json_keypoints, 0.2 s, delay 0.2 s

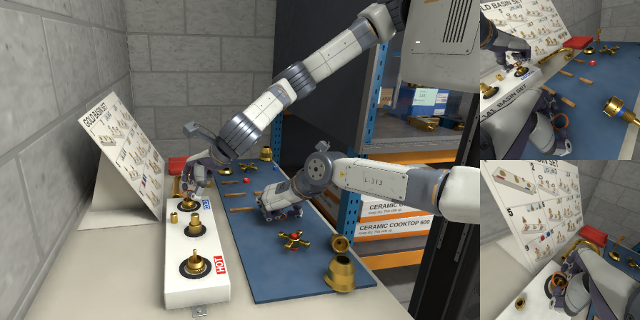R 660 -100 69, 37 10 -92, 27 -96 0, 18, tips 17 24 107, 17 69 108, 7 43 68, -10 41 60, -21 40 55. L 430 -65 12, -19 -32 -93, -87 50 0, 24, tips 17 -20 107, 17 -74 108, 7 -43 74, -10 -40 66, -22 -39 60. Base. Camera 680 586 416, -20 -92 -35, -98 21 2
{"right": {"points": [615.3, -112.8, 179.8, 654.6, -82.3, 68.9, 664.7, -118.6, 69.0], "thumb": [16.9, 23.5, 106.6], "index": [16.9, 69.0, 107.9], "middle": [6.6, 43.5, 67.5], "ring": [-9.5, 41.0, 60.4], "little": [-21.5, 40.2, 54.9]}, "left": {"points": [452.6, -26.6, 123.3, 410.9, -54.3, 12.1, 448.6, -76.1, 11.9], "thumb": [16.7, -20.1, 106.7], "index": [16.7, -73.9, 107.8], "middle": [6.6, -43.4, 74.3], "ring": [-9.6, -40.3, 65.8], "little": [-21.6, -38.9, 59.9]}, "base": [0.0, 0.0, 0.000]}

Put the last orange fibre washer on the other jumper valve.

{"right": {"points": [614.9, -112.0, 158.9, 654.7, -83.3, 48.1, 663.8, -115.9, 48.1], "thumb": [16.7, 25.5, 105.5], "index": [17.0, 65.8, 106.9], "middle": [6.6, 43.5, 67.4], "ring": [-9.9, 40.4, 60.6], "little": [-21.2, 39.7, 55.1]}, "left": {"points": [453.0, -26.3, 113.5, 414.8, -56.0, 2.3, 445.5, -73.8, 2.2], "thumb": [16.7, -25.1, 106.7], "index": [17.3, -66.7, 107.9], "middle": [6.6, -43.7, 73.8], "ring": [-9.6, -41.0, 65.1], "little": [-21.4, -38.8, 59.9]}}
